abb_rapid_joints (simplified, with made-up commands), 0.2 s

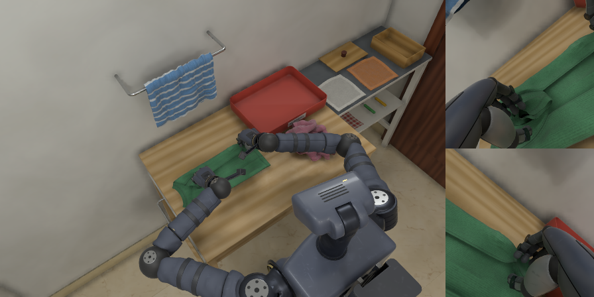R joints 68 33 -67 103 32 -81 62, 624 -112 852, 18 0 -98, 98 0 18, 26, tips 15 26 124, 21 67 125, 4 68 125, -12 68 121, -28 70 110. L joints 82 39 -84 117 39 -83 78, 562 106 867, 18 0 -98, -98 0 -18, 28, tips 15 -25 124, 21 -68 125, 4 -68 125, -12 -69 122, -28 -70 109. Torso joints 558. Base. Camera -125 369 2099, 52 -26 -81, -55 -83 -8
T_ROB_R: MoveAbsJ [67.7,33.4,-66.7,103.3,32.2,-81.5,61.8], v10, fine, tool0;
T_ROB_R: g_MoveTo 26.2;
T_ROB_R: Set_thumb [15.0,26.4,124.2];
T_ROB_R: Set_index [21.1,67.3,125.3];
T_ROB_R: Set_middle [4.1,67.8,125.2];
T_ROB_R: Set_ring [-12.4,68.1,121.4];
T_ROB_R: Set_little [-27.9,70.1,109.5];
T_ROB_L: MoveAbsJ [81.9,39.3,-83.9,117.0,38.7,-83.1,78.5], v10, fine, tool0;
T_ROB_L: g_MoveTo 27.7;
T_ROB_L: Set_thumb [14.9,-25.5,124.2];
T_ROB_L: Set_index [21.3,-68.2,125.0];
T_ROB_L: Set_middle [3.9,-68.1,125.2];
T_ROB_L: Set_ring [-12.5,-68.8,121.8];
T_ROB_L: Set_little [-28.0,-70.3,109.5];
Set_torso [557.5];
Set_base [0.0,0.0,0.0];

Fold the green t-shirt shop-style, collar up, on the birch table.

T_ROB_R: MoveAbsJ [68.3,33.0,-66.0,102.3,35.4,-82.6,60.6], v20, fine, tool0;
T_ROB_R: g_MoveTo 29.2;
T_ROB_R: Set_thumb [15.1,25.1,124.2];
T_ROB_R: Set_index [21.1,68.6,125.3];
T_ROB_R: Set_middle [4.1,68.9,125.2];
T_ROB_R: Set_ring [-12.4,70.1,121.4];
T_ROB_R: Set_little [-27.9,72.1,109.5];
T_ROB_L: MoveAbsJ [82.2,38.9,-83.2,117.0,42.0,-84.4,78.0], v50, fine, tool0;
T_ROB_L: g_MoveTo 28.9;
T_ROB_L: Set_thumb [15.0,-24.3,124.1];
T_ROB_L: Set_index [21.2,-69.3,125.0];
T_ROB_L: Set_middle [3.9,-68.3,125.2];
T_ROB_L: Set_ring [-12.4,-69.9,121.8];
T_ROB_L: Set_little [-28.0,-71.9,109.4];
Set_base [0.2,0.0,0.0];
